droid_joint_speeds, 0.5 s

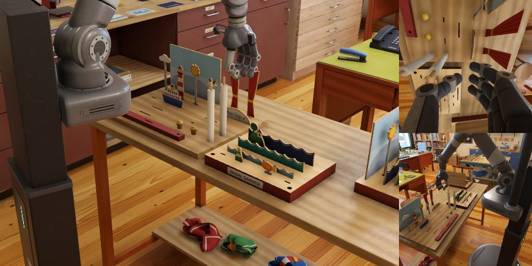R joints -23 35 -18 100 5 46 -31, 645 105 241, 13 3 -99, 95 28 13, 14, tips 0 -20 175, 30 17 178, 0 18 178, -30 18 178. Torso joints 873. Base. Camera -412 -1423 917, 45 77 -44, 86 -50 0

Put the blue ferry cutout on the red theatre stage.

[-0.52, -0.08, -0.09, 0.17, 0.04, -0.16, 0.47, 0.91, 0.000, 0.000, 0.000, 0.000, 0.000, 0.000, 0.000, 0.000, 0.000, 0.000, 0.000, 0.000, -0.001, 0.000, 0.000, 0.000]
